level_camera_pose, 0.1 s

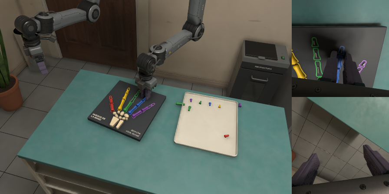R -494 705 897, 0 100 0, 46 0 -89, 94. L 1 850 841, 0 100 0, 80 0 -60, 17. Base. Camera 892, 0 72 70, 100 0 0
R377676474500600500546500411094 L500713460500600500580500440017 B500500500

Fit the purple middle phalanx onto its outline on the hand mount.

L501708460500600500580500440027
